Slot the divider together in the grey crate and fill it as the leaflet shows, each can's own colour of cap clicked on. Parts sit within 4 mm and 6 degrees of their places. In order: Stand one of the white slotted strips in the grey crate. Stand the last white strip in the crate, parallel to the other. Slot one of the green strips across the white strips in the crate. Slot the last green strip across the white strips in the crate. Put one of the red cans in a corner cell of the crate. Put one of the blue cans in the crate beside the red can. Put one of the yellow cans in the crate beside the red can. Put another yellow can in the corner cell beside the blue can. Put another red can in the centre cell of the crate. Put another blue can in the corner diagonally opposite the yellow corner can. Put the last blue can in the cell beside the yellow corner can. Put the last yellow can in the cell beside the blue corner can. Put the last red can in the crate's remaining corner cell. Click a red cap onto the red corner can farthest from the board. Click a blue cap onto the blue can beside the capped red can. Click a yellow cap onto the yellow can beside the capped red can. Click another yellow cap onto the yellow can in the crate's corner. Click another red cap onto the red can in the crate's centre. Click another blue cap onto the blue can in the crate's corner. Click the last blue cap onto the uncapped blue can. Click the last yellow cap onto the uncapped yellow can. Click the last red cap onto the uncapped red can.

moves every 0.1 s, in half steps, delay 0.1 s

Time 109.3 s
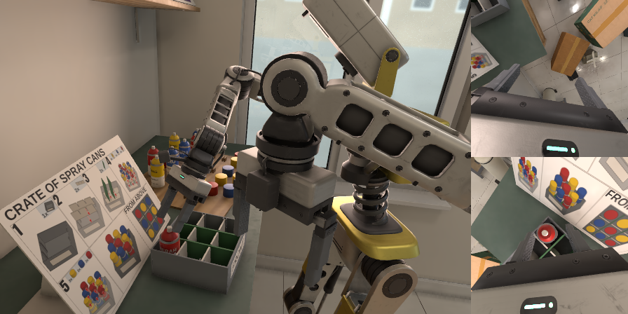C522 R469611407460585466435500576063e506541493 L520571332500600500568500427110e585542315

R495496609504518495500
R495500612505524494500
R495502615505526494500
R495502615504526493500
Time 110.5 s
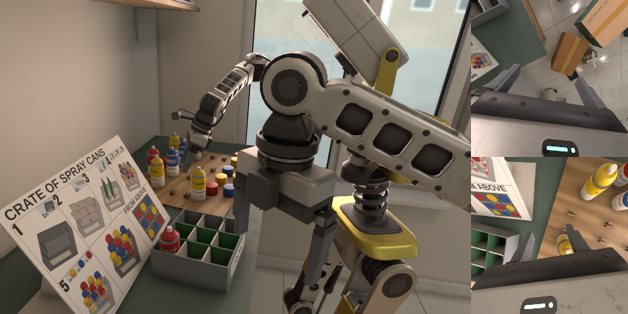C522 R467608480462592493484500599063e523535543 L520570332500600500568500427110e585542315

R496502611499526492500
R498502612499528492500
R497500609501528493500
R496500611501526493500
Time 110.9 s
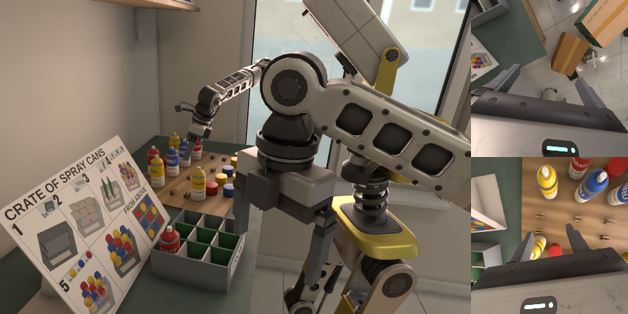C522 R466608508468595502507501600063e536542557 L520571332500600500568500427110e585542315

R496500611499526492500
R497500609499526492500
R497500609499528492500e530506518
R497500609498528493500e522510514
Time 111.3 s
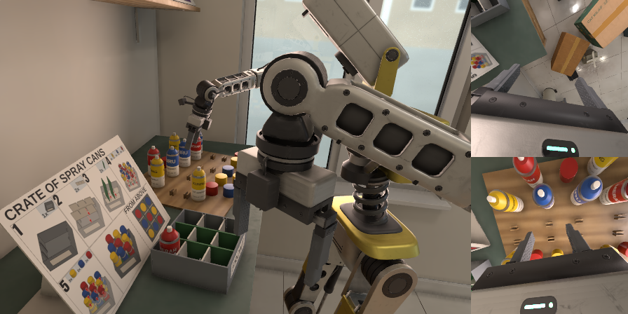C522 R466608529474596506524501597063e542545562 L520571332500600500568500427110e585542315

R497500609498526493500e516518512
R499502611498526493500e512512508
R497502609498526493500
R496500608498526493500
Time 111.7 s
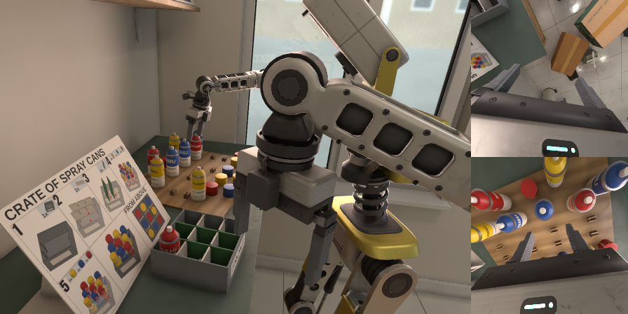C522 R466609557482598509546501589063e546547564 L520570332500600500568500427110e585542315

R496500608498522496500
R497500606498518496500
R496498595500512497500
R497498580501506498500
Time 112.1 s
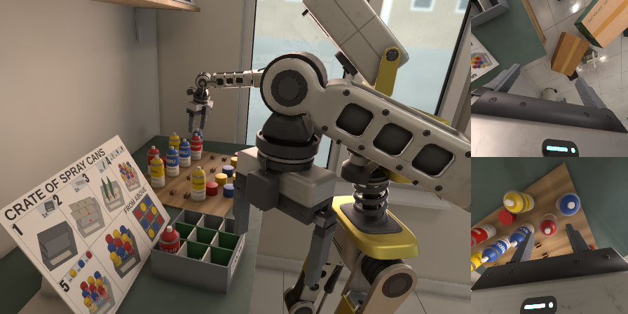C522 R465609580488599509559500580063e542548562 L520571332500600500568500427110e585542315

R497500556
R498500530
R498500511
R499500504
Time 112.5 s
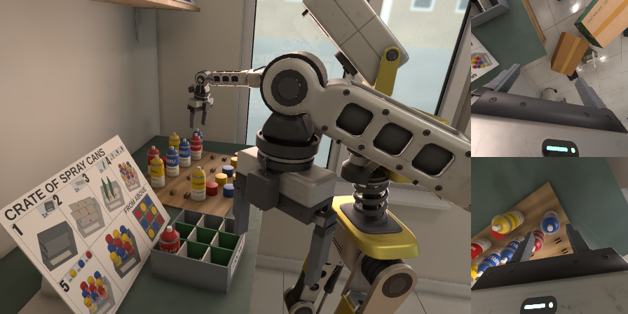C522 R465608591488599509561500580063e538548560 L520571332500600500568500427110e585542315

hold
hold
hold
R500514500
R497532500
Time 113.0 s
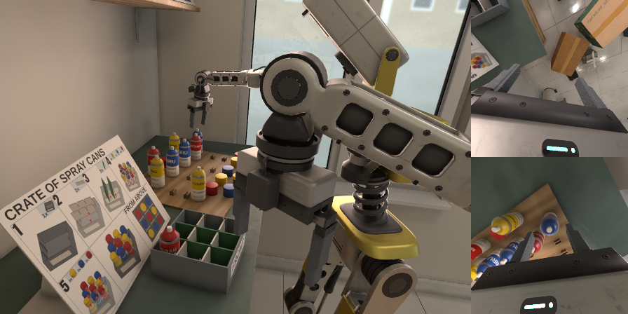C522 R465610591488599510561500580063e538549560 L520571332500600500568500427110e585542315

R497550500
R497560500497500500500
R500548500
R500530500
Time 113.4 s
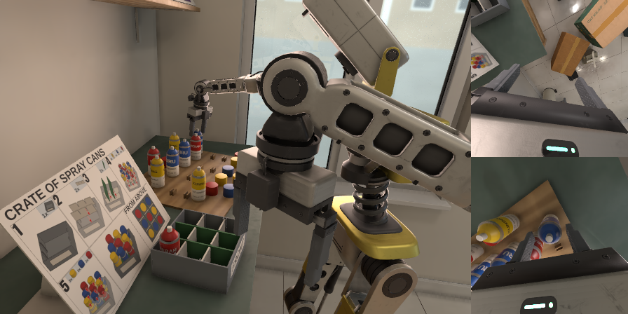C522 R464621591488599508561500580063e536553558 L519571332500600500568500427110e585542315

R500514500
hold
hold
R500500500502500501471
hold
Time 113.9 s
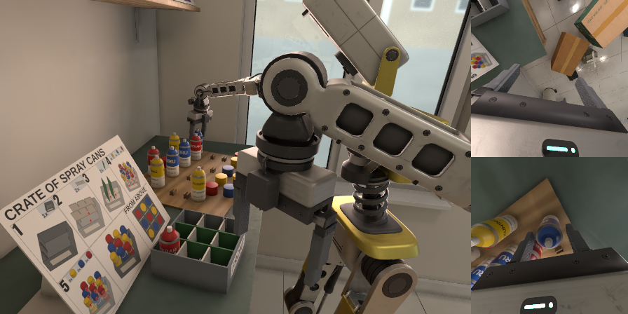C522 R464623591488599508561501580063e536554558 L520571332500600500568500427110e585542315

hold
hold
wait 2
R500482500
R500458500
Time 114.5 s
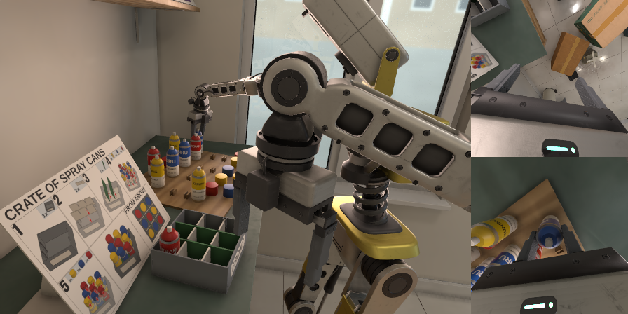C522 R464622591488599509561500580046e536553559 L520571332500600500568500427110e585542315

R498428499
R500404497500496500500e503460503
R502394489500492500500
R505398476500490500500
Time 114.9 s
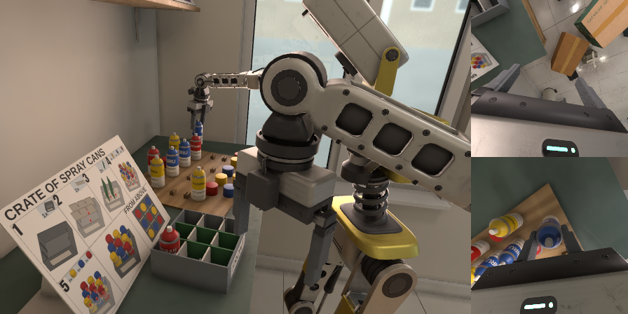C522 R464608591487599509560500580046e538548559 L520571332500600500568500427110e585542315

R514416451498486499500
R521436425498484499500
R525458408500482500500
R527476399500480500500
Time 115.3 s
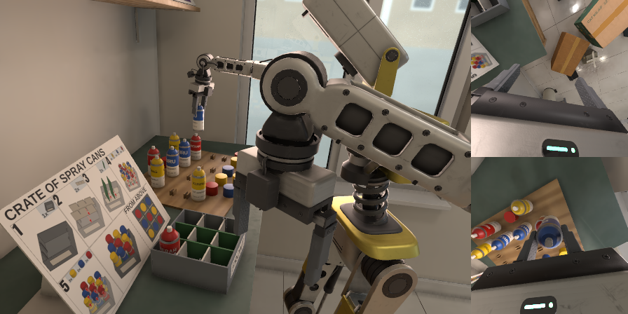C522 R467589580487599507551500586046e544543563 L520571332500600500568500427110e585542315

R527490396498480499500
R528498395498480499500
R530502393498480499500
R530502393498480499500
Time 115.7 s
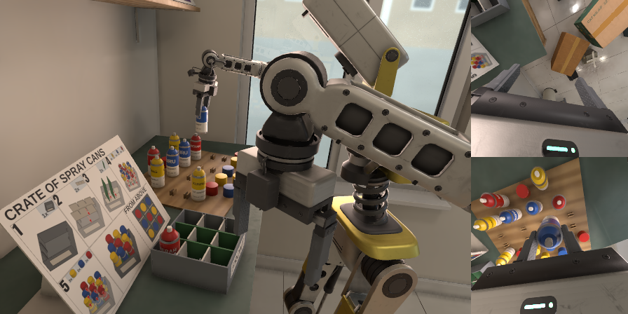C522 R473586558486599506538500593046e551545566 L520571332500600500568500427110e585542315

R528502392498480499500e497490497
R528502392498480499500
R525500392500480500500
R524502391498480499500
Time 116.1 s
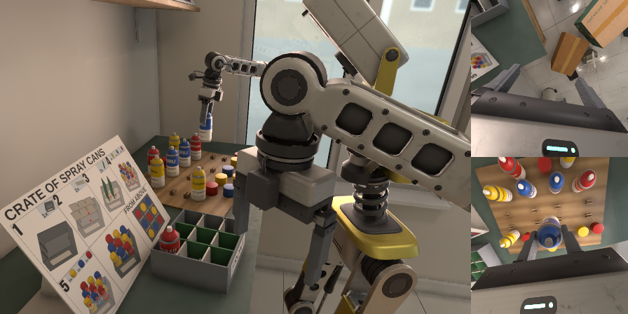C522 R479586532485599504522500598046e549542565 L520571332500600500568500427110e585542315

R521502391498480499500
R518500391497480500500e461468471
R517500390497480500500
R515500391500480500500
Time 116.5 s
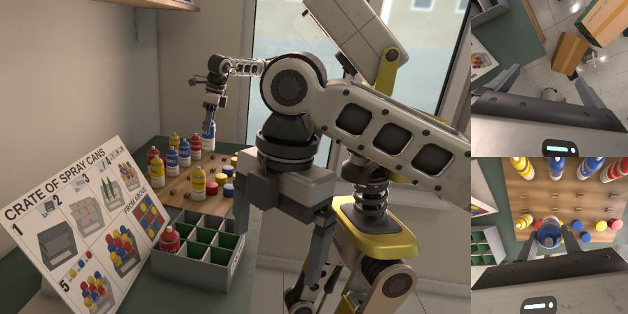C522 R483587511485599501508500600046e543538561 L520571332500600500568500427110e585542315

R514500390500480500500
R513500391498480499500
R510498392498480499500e449468437
R507498392500480500500e450468427
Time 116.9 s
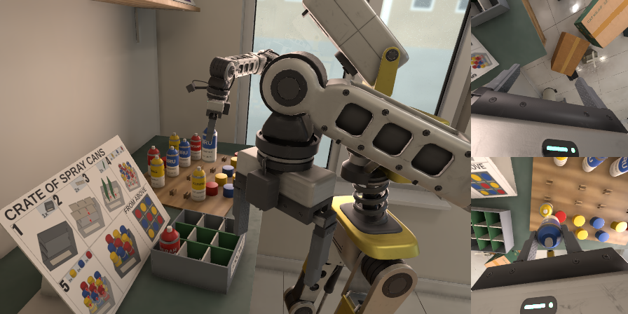C522 R486587484485599499491500600046e528530546 L520571332500600500568500427110e585542315

R503498391499480502500e451474420
R503500391499480502500
R500500394500480500500
R499500392500480500500
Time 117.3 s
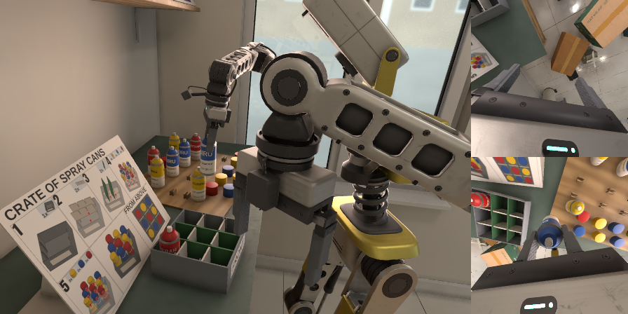C522 R487587460485599497476500597046e517525527 L520571332500600500568500427110e585542315

R497500391497482500500
R497498391497482500500
R496498393499480502500
R496500393499480502500e489502400
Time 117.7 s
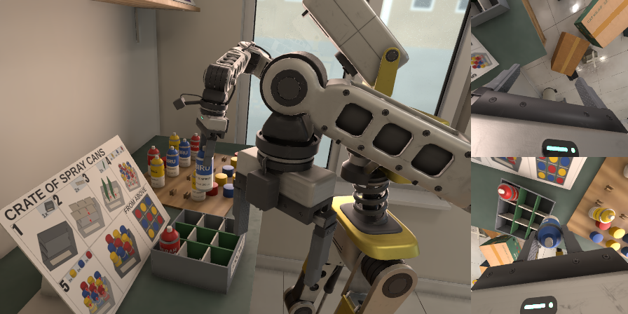C522 R486587435487599494462501593046e511526506 L520571332500600500568500427110e585542315

R496500393499484502500
R494502394500488500500
R495506400500492500500
R496510411499494502500
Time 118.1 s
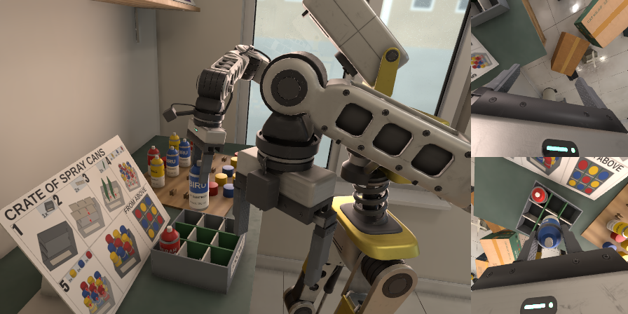C522 R485587412488599493452501588046e511529483 L520571332500600500568500427110e585542315

R496514438
R496514465
R496508486
R497502497
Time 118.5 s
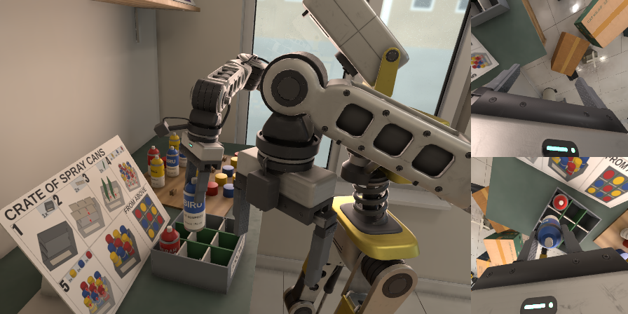C522 R485590399487599492450501587046e512532473 L520571332500600500568500427110e585542315

hold
hold
hold
R502514501
R502534501502500501500
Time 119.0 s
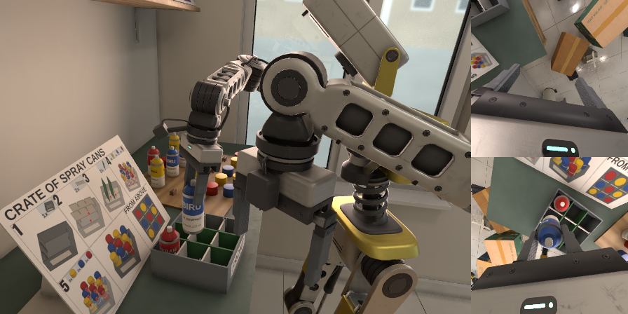C522 R484591399487599492450501587046e512533473 L520571332500600500568500427110e585542315

R500560503
R502582501
R500592500
R500590500
